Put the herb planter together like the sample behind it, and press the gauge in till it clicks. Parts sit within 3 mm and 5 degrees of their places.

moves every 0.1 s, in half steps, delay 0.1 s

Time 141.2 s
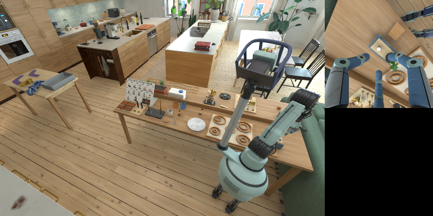C541 R756757450500600500402500522050t500467646i529517646m472516646e700638416

done
